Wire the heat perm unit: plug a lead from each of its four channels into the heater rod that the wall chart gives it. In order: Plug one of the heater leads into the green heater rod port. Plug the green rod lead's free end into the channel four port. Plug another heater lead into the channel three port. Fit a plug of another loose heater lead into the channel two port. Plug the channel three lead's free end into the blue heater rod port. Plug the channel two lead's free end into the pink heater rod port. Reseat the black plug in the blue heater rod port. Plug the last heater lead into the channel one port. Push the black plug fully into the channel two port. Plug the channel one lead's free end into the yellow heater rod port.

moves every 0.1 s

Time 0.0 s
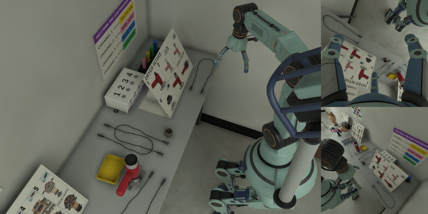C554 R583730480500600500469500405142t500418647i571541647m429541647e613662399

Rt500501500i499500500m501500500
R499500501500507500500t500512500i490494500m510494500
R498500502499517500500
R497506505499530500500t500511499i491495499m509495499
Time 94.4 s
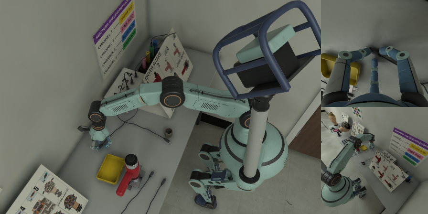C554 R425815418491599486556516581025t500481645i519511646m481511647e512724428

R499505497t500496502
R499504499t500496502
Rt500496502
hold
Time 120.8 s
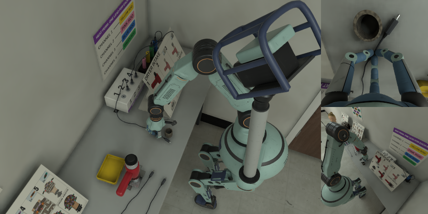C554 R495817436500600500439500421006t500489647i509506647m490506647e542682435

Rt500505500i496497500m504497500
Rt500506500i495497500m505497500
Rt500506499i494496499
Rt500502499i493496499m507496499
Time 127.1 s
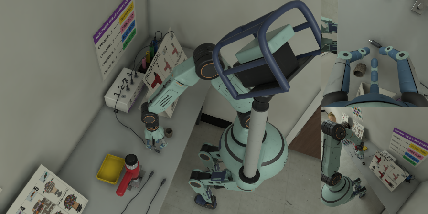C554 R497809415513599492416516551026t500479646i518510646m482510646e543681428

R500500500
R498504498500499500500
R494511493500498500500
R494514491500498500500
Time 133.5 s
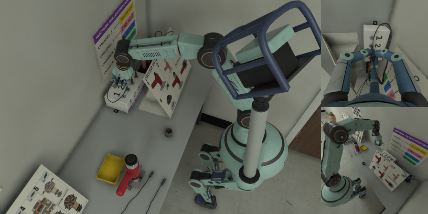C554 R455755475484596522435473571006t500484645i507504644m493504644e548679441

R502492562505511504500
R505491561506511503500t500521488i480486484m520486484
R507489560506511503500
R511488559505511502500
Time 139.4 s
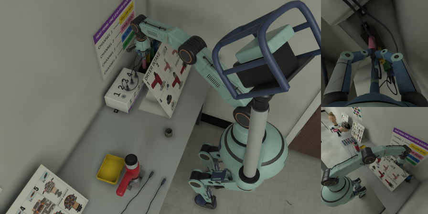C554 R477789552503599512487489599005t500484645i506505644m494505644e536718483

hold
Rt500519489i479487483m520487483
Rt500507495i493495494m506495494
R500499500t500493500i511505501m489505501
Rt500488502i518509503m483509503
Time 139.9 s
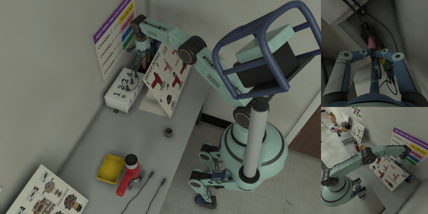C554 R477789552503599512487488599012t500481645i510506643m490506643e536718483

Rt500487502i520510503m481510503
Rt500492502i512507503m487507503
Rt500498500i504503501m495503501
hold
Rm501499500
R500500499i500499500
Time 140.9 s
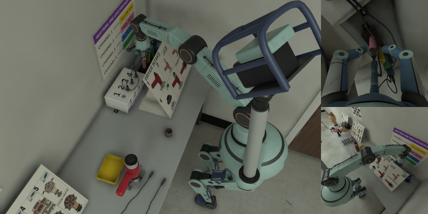C554 R477788551503599512487488599040t500472646i525514647m476514647e537717483

R500483497
R499478497
R499476498
R500479498
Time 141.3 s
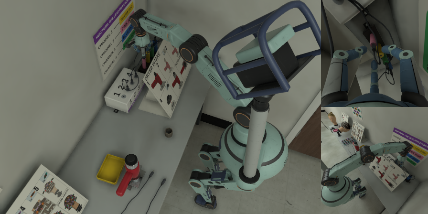C554 R477780550503599512487488598040t500472646i525514647m476514647e537714482

R500486499
R500495500
hold
hold
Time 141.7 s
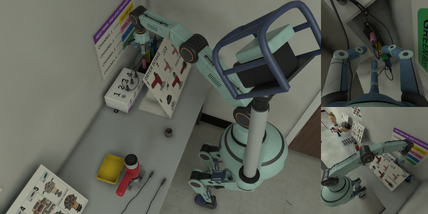C554 R477775549503599512487488599040t500472646i525514647m476514647e537714482

hold
R500498500
R500492500e500492500
R500484500e500482500
R499478500e500475500
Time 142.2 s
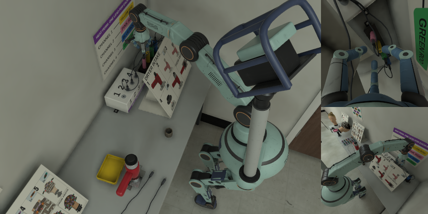C554 R477771549503599512487488598040t500472646i525514647m476514647e537710481

R499474501e500474500
R499470501e500472500
R499473500500500501500e500471500
R499477500e500471499
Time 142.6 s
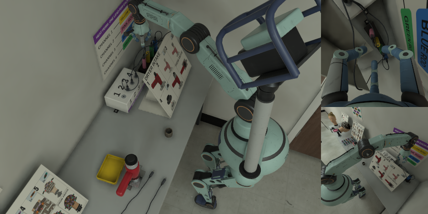C554 R477759550503599512487488598040t500472646i525514647m476514647e537698481

R499480500e499471500
R499480501e498469500
R499480500e499466500
R500481500e499464499
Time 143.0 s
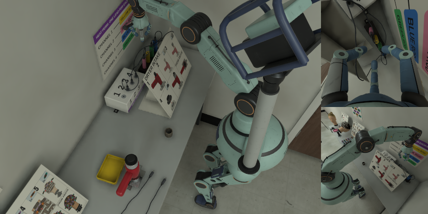C554 R476749550502599512487488598040t500472646i525514647m476514647e537684481

R501487499e498465500
R502495499500500499500e499475500
R502501500
R502504499
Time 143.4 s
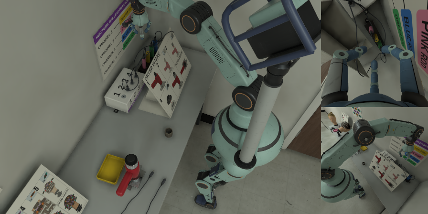C554 R476747550503599512487488598040t500472646i525514647m476514647e536673481

hold
hold
hold
B500499500
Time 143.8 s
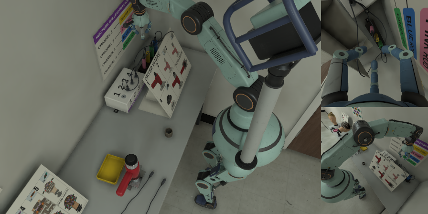C554 R477747549503599512487488598040t500472646i525514647m476514647e536674481

B500494500
B500487500
B500481500
B500475500
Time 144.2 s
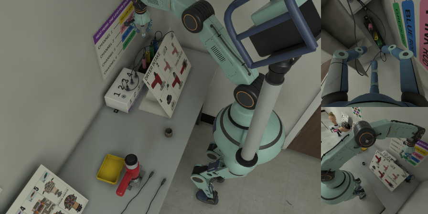C554 R478746552503599512487488598040t500472646i525514647m476514647e538674486

B500471500
B500468500
B500466500
B500466500
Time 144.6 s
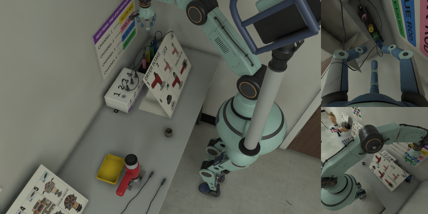C554 R484747566503599512487488598040t500472646i525514647m476514647e544674498

B500467500
B501469501
B501474501
B500479500
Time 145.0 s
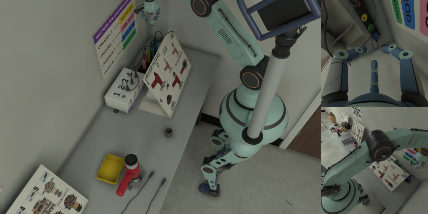C554 R489747579503599512487488598040t500472646i525514647m476514647e549674511

B500485500
B500490500
hold
hold
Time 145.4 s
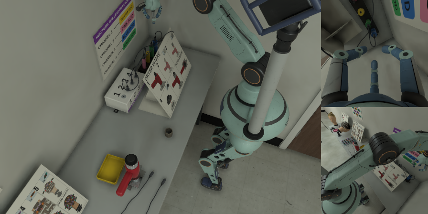C554 R491747583503599512487488599040t500472646i525514647m476514647e551674515

hold
hold
hold
R501508502498493500500t500502500i498499500m502499500
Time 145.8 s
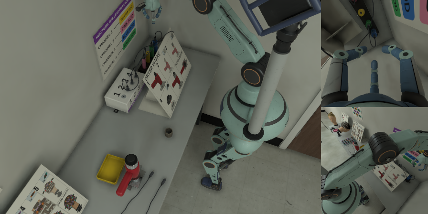C554 R491747583503599512487488598040t500472646i525514647m476514647e551674515

R501517504497484500500t500503499i495498498m505497498
R502528507495475500500t500512496i485492494m515491494
R504537510494468500500t500504499i495497498m505497498
R506540512494465499500t500510497i488493495m512493495
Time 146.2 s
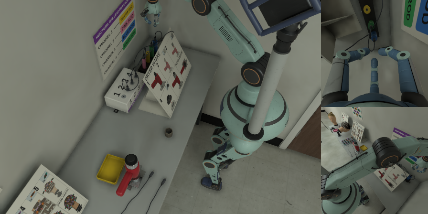C554 R492758585500600506454495589020t500480644i515509643m485508643e550680520

R506539511495465499500t500495503i507504504m493504504
R504535507497474499500
R503532504499484499500
R501524502499492500500
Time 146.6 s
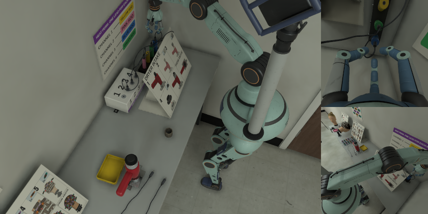C554 R494774589500600500423500564031t500476647i521512647m480511647e549690525

R501517500499496500500t500499500i501501500
R501510500m499501500
R500506500
hold
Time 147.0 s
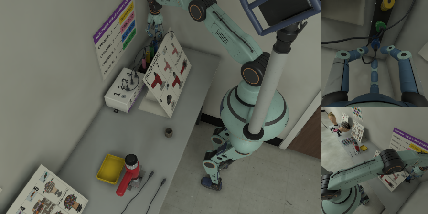C554 R494779589500600499421501562034t500475647i521513647m478512647e549693526

hold
hold
hold
R500506500t500501500i499499500m502499500
R499512500501500501500t500505498i494496497m507496497
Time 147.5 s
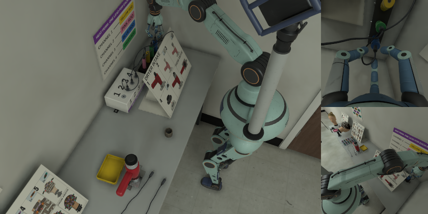C554 R494781589500600500421500562033t500475647i521512647m479512647e548693526

R499514500t500501500i499499500m501499500
R500513500t500506498i493496497m507496497
R501511500t500499501i502501501m498501501
R500508500
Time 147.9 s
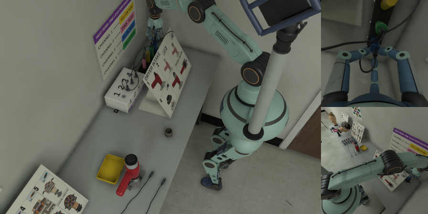C554 R494785589499600500421499562023t500479645i517509645m484509645e548695527

R500505500i503502502
R500503500
R500501500
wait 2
Rt500505500i495497500m504498500
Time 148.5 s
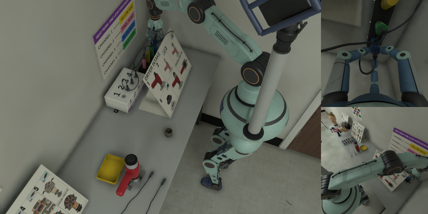C554 R494787589499600500421499562029t500477647i520511647m480511646e548696527

hold
Rt500505500m504498500
Rt500505500i495497500m504498500
Rt500505500i495497500m504498500
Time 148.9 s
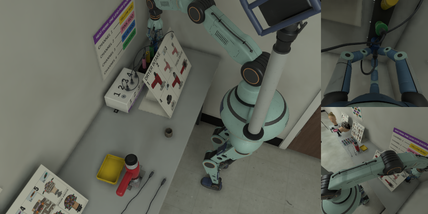C554 R494787589499600500421499562019t500483647i515509647m484509646e548696527

Rt500505500i495497500m504498500
Rt500505500i495497500m504497500
Rt500505500i499500499m504497500
Rt500505500m500500499
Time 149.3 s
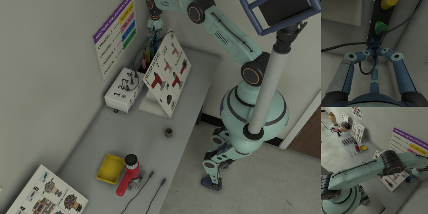C554 R494787589499600500421499562010t500488647i512507648m487507647e548696527

Rt500504498i493496496m506497497
Rt500510494i484491491m514492491
Rt500513492i480488488m519489489
Rm518489489
hold
R500499500t500513492i481489488m518490488
R500497500i480489488m519490488
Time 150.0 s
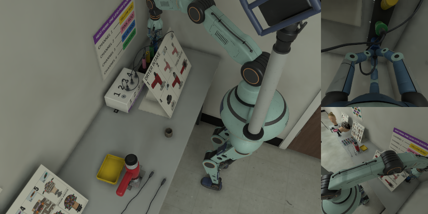C554 R494787589499600500421499562007t500491646i510506646m488506646e548696527

R500495500i480489487
R500493500t500515492i478488486m521489487
R501490500t500516490i476487483m523487484
R501489500t500517489i475486482m524487483
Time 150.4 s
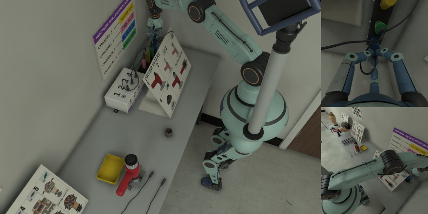C554 R494784589499600501421499562006t500491646i510505647m488506646e548695527

R501494499
R500499500t500517490
hold
R500500500
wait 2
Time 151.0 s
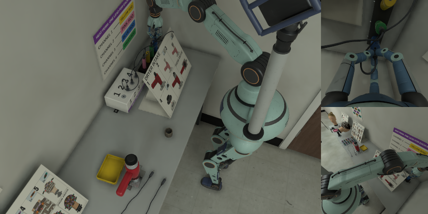C554 R494783589499600500421499562006t500491646i510505647m488506646e548694527

R499502500t500521486i470484475m529484477
R499504500501500501500t500523485i468483473m531483475
R500505500
R500504500
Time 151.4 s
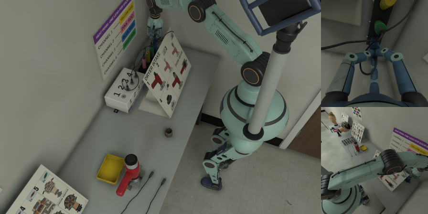C554 R494784589499600501421498562006t500491645i510505646m488505646e548694526

R500504500
R500504500
R500504500
R500504500
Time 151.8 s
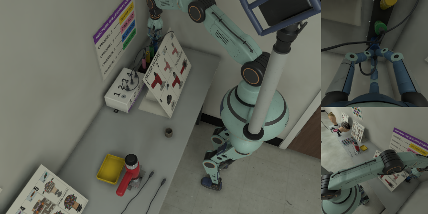C554 R494786589498600501421498562006t500491645i510505646m488505646e548694527

R500506501
R500508500
R500509500
R500511500
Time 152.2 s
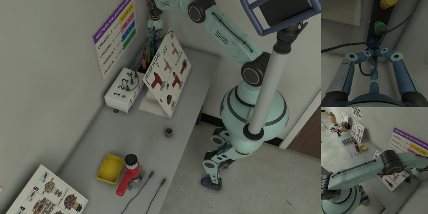C554 R494787589498600502421498562005t500491645i510505646m488505646e548695527

R500512501
R500512500
R500513500
R500514501
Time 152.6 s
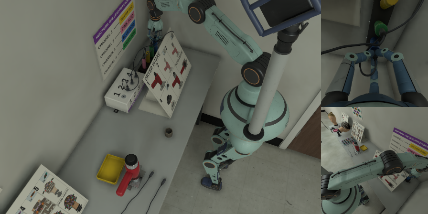C554 R494788589498600502421497562005t500491645i510505646m489505645e548696527

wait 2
R500515500
hold
R500510500
R500505500
R500501500
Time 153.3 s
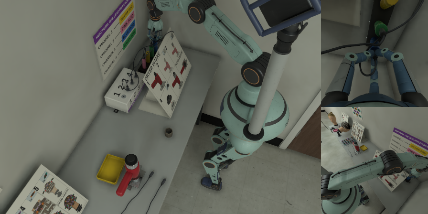C554 R494788589498600502421497562005t500491645i510505646m489505646e548695527

R500498500
R500497500
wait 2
R500498500t500512493i482490489m517491489
R500499500t500501500i499500500m501500500
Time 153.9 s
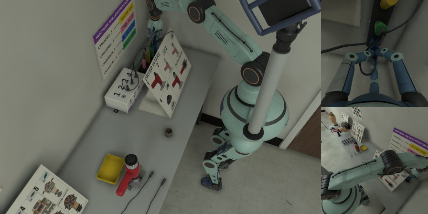C554 R494788589499600501421498562006t500491645i510505646m488505646e548695527

Rt500498500i502501500m498501500
Rt500496500i503502500m497502500
R500499500t500489499i509505499m492505499
R500497500t500487500i510506500m491507500
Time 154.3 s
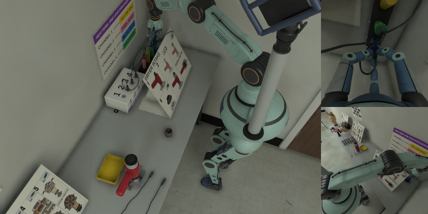C554 R493787589498600501421498562015t500486646i514507647m485507646e548695527

R500492499t500491500i507505500m494504500
R501488499t500496501m498502501
R501481500
R500476501
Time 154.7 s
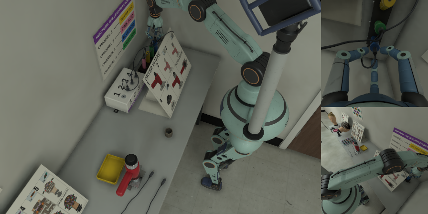C554 R494782589498600501421498562031t500476646i520512647m479512647e549692526

R500476500
R500480500
R500488500
hold
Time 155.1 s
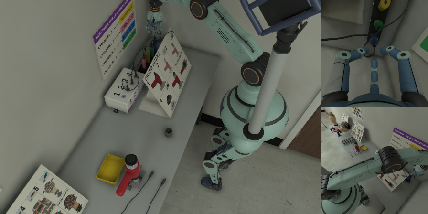C554 R494773589498600502421498562031t500476647i520512647m479512647e549688525

hold
hold
R500487498500497500500t500501500i499499500m502499500
R501471495500494500500t500505498i493496497m507496497
R502454487501492501500t500501500i499500500m502499500
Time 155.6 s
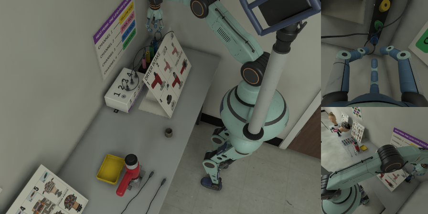C554 R494769588498600501419498559030t500477647i520512647m480511647e550685524

R503446478500489501500t500506498i492496497m508495497
R504445467500488500500t500498501i502501501m499501501
R505452458500488499500t500499501m498501501
R506463449499487498500t500498501
